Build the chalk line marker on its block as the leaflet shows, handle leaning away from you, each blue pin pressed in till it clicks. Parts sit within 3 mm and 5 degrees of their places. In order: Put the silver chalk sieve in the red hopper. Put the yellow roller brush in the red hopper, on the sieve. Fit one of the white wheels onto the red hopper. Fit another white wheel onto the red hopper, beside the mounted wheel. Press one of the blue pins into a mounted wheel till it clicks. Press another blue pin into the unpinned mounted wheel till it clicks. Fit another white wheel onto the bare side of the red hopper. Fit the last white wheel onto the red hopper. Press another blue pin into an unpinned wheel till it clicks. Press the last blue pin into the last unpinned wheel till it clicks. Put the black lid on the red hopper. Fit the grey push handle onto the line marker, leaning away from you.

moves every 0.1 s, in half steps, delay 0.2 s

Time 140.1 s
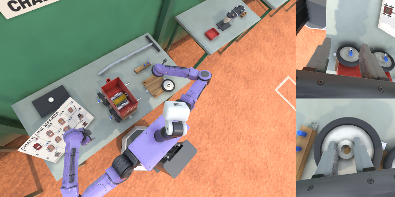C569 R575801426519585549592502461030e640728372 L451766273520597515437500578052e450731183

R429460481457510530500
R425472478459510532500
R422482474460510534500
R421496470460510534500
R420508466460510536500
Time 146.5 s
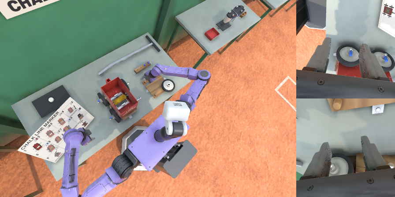C569 R544806392463593493558517420055e640729372 L451766273520597515437500578052e450731183

R608502510521514451500
R608500510521514451500
R607500508519514450500
R609498508519516450500
R609496508519516450500
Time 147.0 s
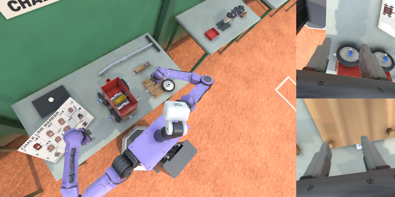C569 R564806394494599509554511417055e646735365 L451766273520597515437500578052e450731183

R609496506519516450500
R609494506517516448500
R607494504517516448500
R605494505515514450500
R593494505512512457500
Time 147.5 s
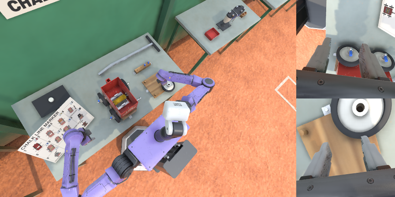C569 R586806396528594520547505412055e649737362 L451766273520597516437500578052e450731183

R574494502510510466500
R549496501508508476500
R527498501503504485500
hold
hold
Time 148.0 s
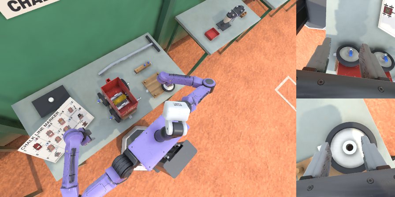C569 R603805396554581524541500409055e650736361 L451766273520597516437500578052e450731183

hold
hold
R500514500502500500500
R500528500
R500550498
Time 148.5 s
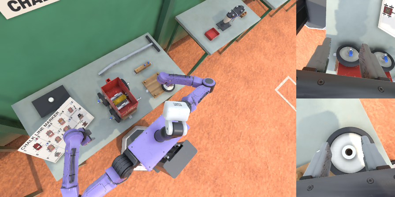C569 R604805397556579524540499408055e650735362 L451766273520597516437500578052e450731183

R499564496
R499560496
R500546498
R500526498
hold
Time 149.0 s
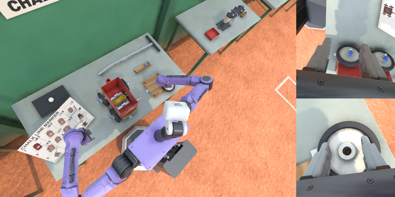C569 R604814396557578525540500408055e646734365 L451766273520597515437500578052e450731183

hold
hold
hold
R500500500500500500460
R500500500502500500460
R500500500502500500460
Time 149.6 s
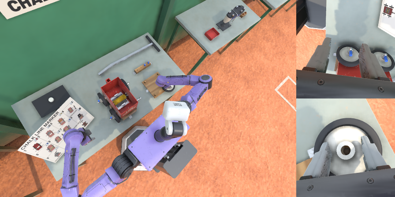C569 R604817396557579524540500408055e645734367 L451766273520597516437500578052e450731183

R500500500500500500490
R500500500500500500490
R500500500500500500490
R500496500
R500486500
R500468500
R498444500
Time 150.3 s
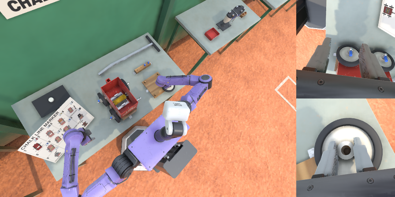C569 R604817396557579525540500408030e645734367 L451766273520597515437500578052e450731183

R496428499499498504500
R487420494496496511500
R478426490493494520500
R465434488491490528500
R455444486489488537500
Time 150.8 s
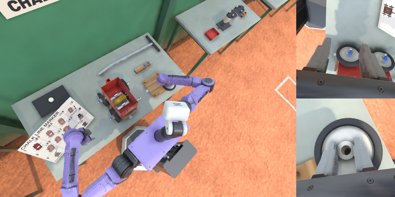C569 R603807396555580525541500409030e650736361 L451766273520597515437500578052e450731183

R446448484486486543500
R442454482484486546500
R437460481484486546500
R433470478484486546500
R428480475484486546500
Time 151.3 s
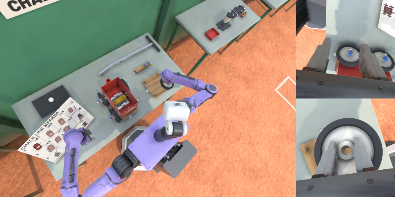C569 R595795393531593521547504412030e656742352 L451766273520597515437500578052e450731183

R425492471482484546500
R427504469482484546500
R429514467480484546500
R430522464480486546500
R432528462480486546500e491556463
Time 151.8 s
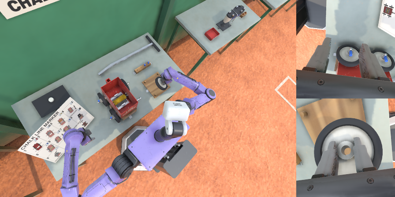C569 R581791388500599511554510416030e656751347 L451766273520597515437500578052e450731183

R434532462480486544500e488560459
R436534461478486545500e486560458
R438536463478486545500
R440538462478486545500e484552456
R444540462478486545500e491532465
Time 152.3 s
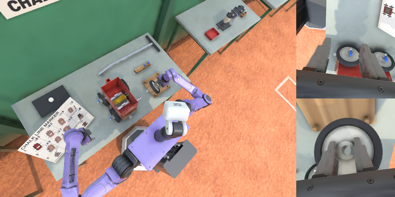C569 R567797381469595496558516420030e654763340 L451766273520597516437500578052e450731183

R446540461476486543500e498514478
R448540461476486543500e504502487
R450540461476486543500e501500496
R455538464477486541500e498502500
R462534469480490534500e494506503
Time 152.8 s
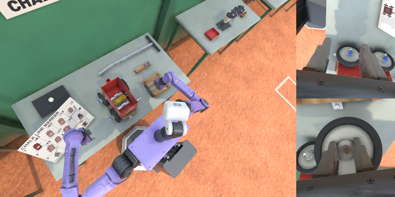C569 R556804374443580478560522423029e652769334 L451766273520597516437500578052e450731183

R471526477484492525500e492508501
R483518485489496516500
hold
hold
R500500498
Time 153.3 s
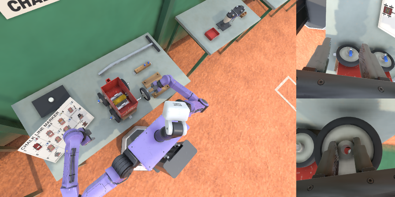C569 R548810368430561464561526425029e651770334 L451766273519597515437500578052e450731183

hold
hold
R497498493498498502500
R490498488e503494507
R479498477497498505500e505488513
R472498471
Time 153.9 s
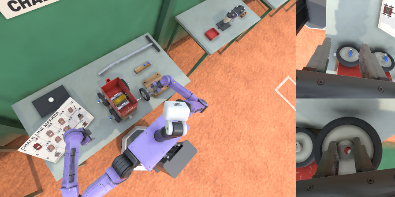C569 R547811367429560463561526425029e651771334 L451766273520597515437500578052e450731183

R463498464496500503500
R458498461
R449498457
R442498452
R442498452
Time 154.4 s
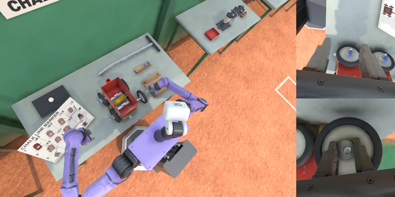C569 R541810361428558462561526425029e650770336 L451766273519597515437500578052e450731183

R447498455
R459498467
R473498477
hold
hold
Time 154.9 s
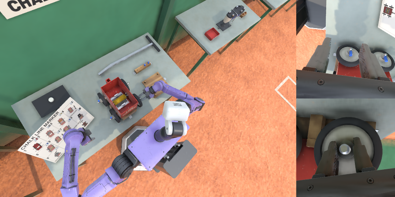C569 R531810353428558462561525425029e646774338 L451766273520597515437500578052e450731183

hold
hold
R497500496500498500523
hold
R498500498
